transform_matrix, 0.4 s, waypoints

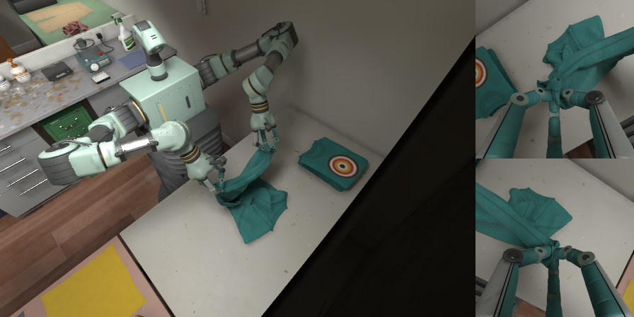R 505 -129 200, 42 15 -89, 6 -99 -14, 0, tips 0 -13 143, 4 2 143, -5 1 142. L 498 123 185, 41 -17 -90, -7 -99 15, 1, tips 0 12 144, 5 -5 141, -5 -4 141. Base. Camera 889 -347 901, -48 39 -78, 69 72 -6
right matrix: 0.905 0.064 0.421 0.505 -0.002 -0.988 0.153 -0.129 0.426 -0.139 -0.894 0.200; gripper: 0.000; thumb: 0.000 -0.013 0.143; index: 0.004 0.002 0.143; middle: -0.005 0.001 0.142
left matrix: 0.912 -0.069 0.405 0.498 0.000 -0.986 -0.168 0.123 0.411 0.154 -0.899 0.185; gripper: 0.001; thumb: 0.000 0.012 0.144; index: 0.005 -0.005 0.141; middle: -0.005 -0.004 0.141
base: 0.000 0.000 0.000

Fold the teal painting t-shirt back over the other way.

right matrix: 0.898 0.069 0.434 0.446 -0.001 -0.987 0.159 -0.130 0.440 -0.143 -0.887 0.197; gripper: 0.027; thumb: 0.000 0.009 0.129; index: -0.024 -0.014 0.116; middle: 0.023 -0.014 0.116
left matrix: 0.905 -0.072 0.420 0.448 0.002 -0.985 -0.171 0.124 0.426 0.156 -0.891 0.188; gripper: 0.022; thumb: 0.000 -0.011 0.129; index: -0.019 0.011 0.120; middle: 0.020 0.011 0.119
base: 0.001 0.000 0.000
